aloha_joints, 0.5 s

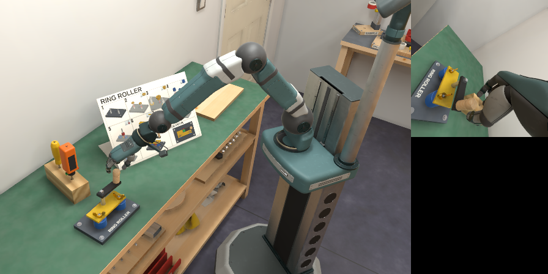R joints 10 34 99 -2 -24, 710 -111 171, 20 -28 -94, 97 16 16, 25, tips 15 19 124, 15 74 125, 7 44 70. Torso joints 670. Base. Camera 916 920 1133, -37 -70 -62, -91 42 7
[0.169, 0.589, 1.722, -0.028, -0.419, 0.26, 0.015, 0.019, 0.124, 0.015, 0.074, 0.125, 0.007, 0.044, 0.070, 0.670, 0.000, 0.000, 0.000]

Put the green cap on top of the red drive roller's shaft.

[0.301, 0.369, 1.936, -0.011, -0.504, 0.23, 0.015, 0.021, 0.124, 0.015, 0.072, 0.125, 0.007, 0.044, 0.073, 0.670, 0.000, 0.000, 0.001]
